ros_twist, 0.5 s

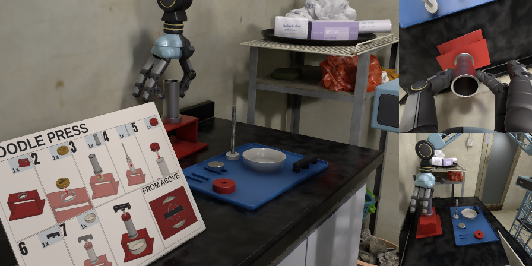R 878 18 191, 3 3 -100, 29 96 4, 43, tips 0 -36 176, 30 100 175, 0 31 178, -30 99 174. Camera -167 1133 537, 61 -73 -30, -77 -64 1

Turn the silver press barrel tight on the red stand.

twist: {linear: {x: 0.004, y: -0.003, z: 0.000}, angular: {x: 0.01, y: 0.01, z: -1.75}}
gripper: {position: 0.028}
thumb: {thumb_x: 0.000, thumb_y: 0.000, thumb_z: 0.000}
index: {index_x: 0.000, index_y: 0.000, index_z: 0.000}
middle: {middle_x: 0.000, middle_y: 0.000, middle_z: 0.000}
ring: {ring_x: 0.000, ring_y: -0.008, ring_z: 0.003}
